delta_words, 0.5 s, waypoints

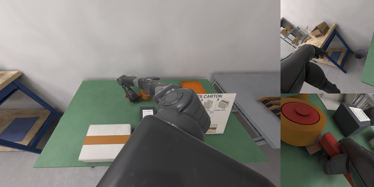R -50 694 526, 7 99 8, 63 2 -77, 0, tips 36 58 92, 19 32 79, 7 31 76, -8 30 72, -21 28 68. L -544 308 -43, -23 95 20, 70 30 -65, 96, tips 15 13 123, 21 -102 125, 4 -106 125, -13 -107 122, -28 -104 102. Base. Head -57 49. Camera 688, 0 75 66, 100 0 0

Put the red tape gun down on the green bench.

R up 18 away 1 tipleft 1t500495505i501502505m500503505r499502505l499502505 L right 0 tipaway 0t501501500i500496498m500500500r500500500l500500500 B500500500
